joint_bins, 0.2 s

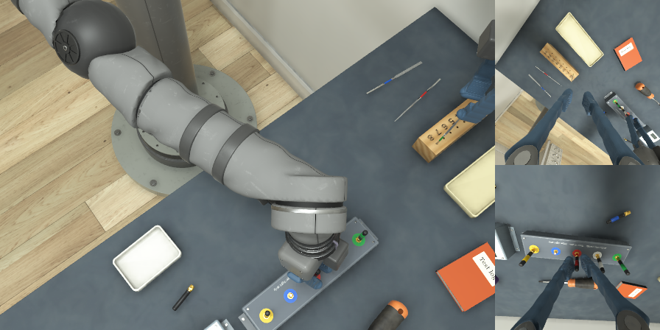R joints 71 -10 -41 26 62 -96 -151, 747 -16 69, 21 6 -98, -43 90 -3, 14. L joints 81 32 -63 65 124 -135 125, 661 280 216, 0 0 -100, 71 -71 0, 22. Camera 801 -167 821, -33 18 -93, 48 88 0

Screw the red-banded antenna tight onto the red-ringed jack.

127 129 129 130 128 126 125 0 128 128 128 128 128 128 128 45
